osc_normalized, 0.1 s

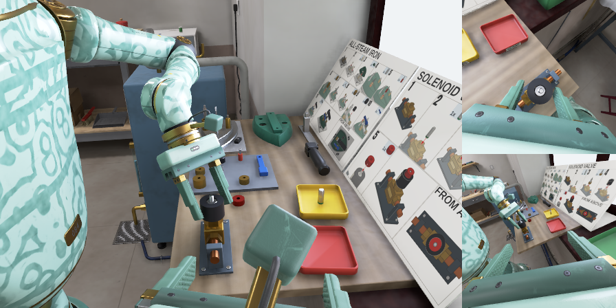R 434 -249 236, 17 92 -36, 98 -20 -4, 110. L 376 72 93, 35 -41 -84, -75 -66 1, 59. Camera 421 -467 465, -1 90 -45, 100 -1 -5

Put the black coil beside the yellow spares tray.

[0.000, 0.000, 0.000, 0.000, 0.000, 0.000, -1.00, 0.000, 0.000, 0.000, 0.000, 0.000, 0.000, 0.66]
